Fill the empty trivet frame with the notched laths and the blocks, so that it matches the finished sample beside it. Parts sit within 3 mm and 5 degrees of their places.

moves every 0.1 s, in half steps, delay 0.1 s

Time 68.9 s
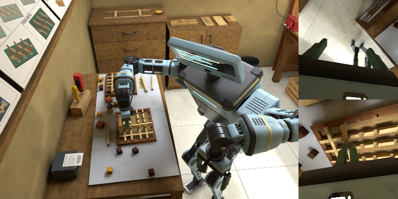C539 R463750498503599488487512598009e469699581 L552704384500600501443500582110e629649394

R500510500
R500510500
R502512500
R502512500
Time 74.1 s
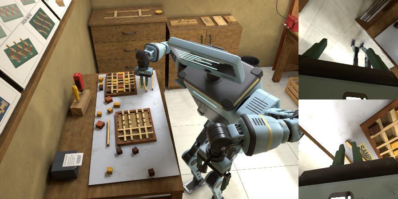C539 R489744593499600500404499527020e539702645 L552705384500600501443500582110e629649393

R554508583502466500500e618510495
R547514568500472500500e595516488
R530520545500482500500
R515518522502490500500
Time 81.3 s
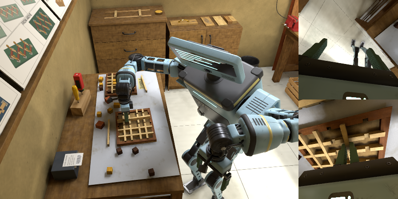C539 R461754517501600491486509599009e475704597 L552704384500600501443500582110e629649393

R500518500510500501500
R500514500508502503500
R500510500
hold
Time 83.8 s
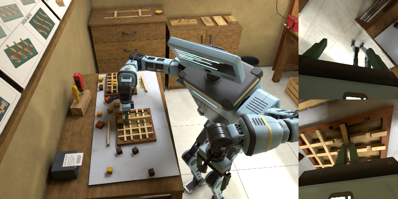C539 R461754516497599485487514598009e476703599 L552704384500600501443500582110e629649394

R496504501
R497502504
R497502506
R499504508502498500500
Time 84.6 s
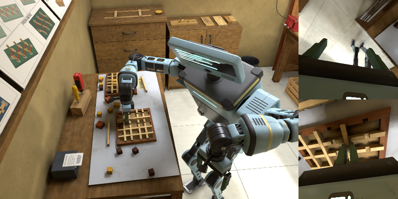C539 R460755516494599491486508599009e475703597 L552704384500600501443500582110e629649394

R500510498508500503500
R500508498506500501500
R500504498504500501500
hold
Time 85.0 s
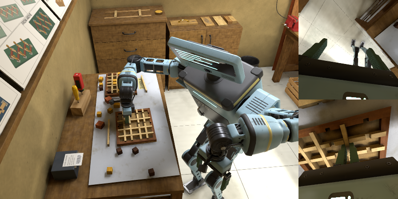C539 R460757516493600498486500599009e473704593 L552704384500600501443500582110e629649394

hold
R500500500500500500500
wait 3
R500500500500500500510
R500500500500500500508
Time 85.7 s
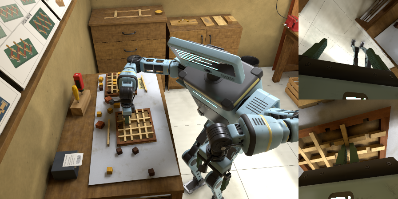C539 R460757516492600499486500599009e473704592 L552704384500600501443500582110e629649394

hold
hold
hold
R500488498
R502472500498500500500
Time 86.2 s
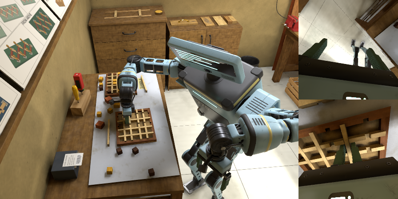C539 R460757516492600499486499599017e473704592 L552704384500600501443500582110e629649394

R504452517498506500500
R506438539500516500500
R513450565500526498500
R518474586500532498500
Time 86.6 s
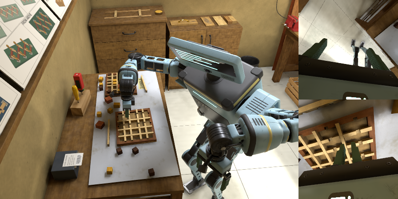C539 R462746522492600499494500600017e474701596 L552705384500600501443500582110e629649394

R518492596501536496500
R520498596501538496503
R520500594501538496500
R518500594500538498500
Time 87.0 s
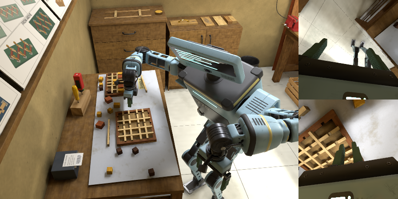C539 R466744542494600501521501598020e484699613 L552704384500600501443500582110e629649393

R518500596500536498500
R520502596500536498500
R520502596500538498500
R518500594500538498500e587498555
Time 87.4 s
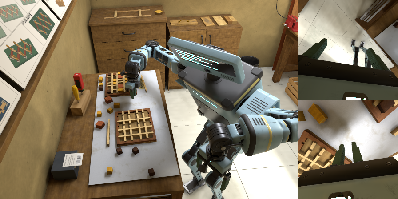C539 R470744563496600502548501588020e501697630 L552704384500600501443500582110e629649393

R518500594499536496500
R518500594499536496500
R520500596500538498500
R520500596500538500500
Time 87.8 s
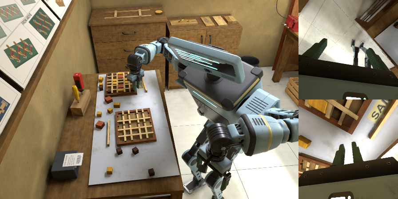C539 R474744581498600501568500574020e521696641 L552704384500600501443500582110e629649393

R518500596500536498500e586502521
R518500594498536498500e581506514
R518502594498538498500e575502509
R520502594500538498500e568498504
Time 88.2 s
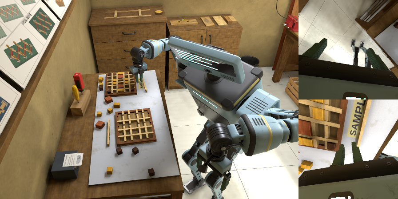C539 R479744604500600500587500549020e540696646 L552705384500600501443500582110e629649393

R519506592500536500500e563500501
R518510586498532500500e557504500
R513516563500524500500
R507522537500516500500
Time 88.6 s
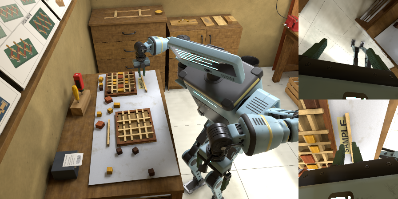C539 R483746623500600499597500525020e554697646 L552704384500600501443500582110e629649394

R502514516
hold
R500500500
hold
R500502500
R500512500502500500500
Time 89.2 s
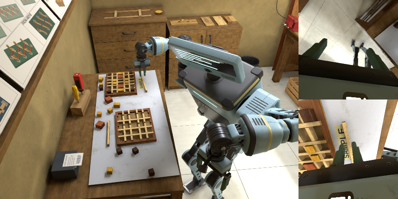C539 R483748626500600499598500520020e557697646 L552705384500600501443500582110e629648393

R498524500504500501500
R500540500e500510500
R500552500e500514500
R500540500
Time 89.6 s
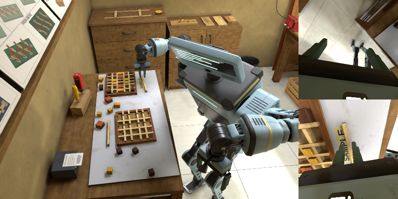C539 R483753626500600501598500520020e557697646 L552705384500600501443500582110e629649394

R500518500
hold
hold
R500500500500500500480
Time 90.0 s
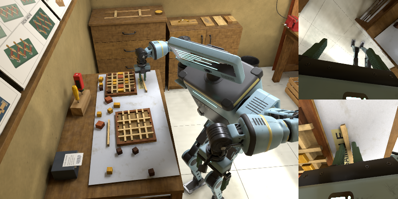C539 R483759626500600501598500520020e557699646 L552704384500600501443500582110e629649394

hold
hold
hold
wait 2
R500484500
